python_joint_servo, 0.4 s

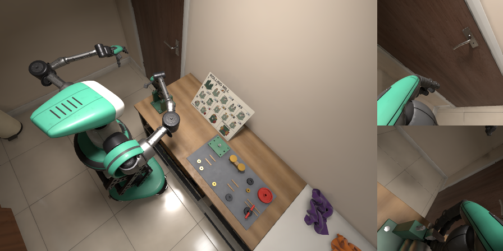R joints 91 -5 -87 66 87 -61 -21, 477 211 142, 17 -13 -98, 4 99 -13, 11, tips 15 32 125, 24 57 125, 7 58 125, -10 43 56, -22 42 51. L joints 77 116 -62 131 65 -63 55, 383 485 258, 18 11 -98, -85 -48 -21, 96, tips 15 12 123, 21 -106 124, 4 -106 125, -13 -107 122, -28 -104 102. Torso joints 308. Base. Camera 48 -539 1187, 35 31 -88, 77 -64 7
right.servo_j([1.594, -0.088, -1.519, 1.144, 1.523, -1.062, -0.369])
right.gripper.move(0.011)
right.move_thumb(0.015, 0.032, 0.125)
right.move_index(0.024, 0.057, 0.125)
right.move_middle(0.007, 0.058, 0.125)
right.move_ring(-0.010, 0.043, 0.056)
right.move_little(-0.022, 0.042, 0.051)
left.servo_j([1.342, 2.024, -1.086, 2.282, 1.140, -1.093, 0.954])
left.gripper.move(0.096)
left.move_thumb(0.015, 0.012, 0.123)
left.move_index(0.021, -0.106, 0.124)
left.move_middle(0.004, -0.106, 0.125)
left.move_ring(-0.013, -0.107, 0.122)
left.move_little(-0.028, -0.104, 0.102)
torso.move(0.308)
base.move(0.000, 0.000, 0.000)

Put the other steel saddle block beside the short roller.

right.servo_j([1.500, 0.100, -1.497, 1.386, 1.425, -0.832, -0.320])
right.gripper.move(0.000)
right.move_thumb(0.016, 0.044, 0.121)
right.move_index(0.022, 0.050, 0.123)
right.move_middle(0.006, 0.055, 0.123)
right.move_ring(-0.010, 0.044, 0.055)
right.move_little(-0.021, 0.041, 0.051)
left.servo_j([1.341, 2.023, -1.086, 2.280, 1.140, -1.092, 0.953])
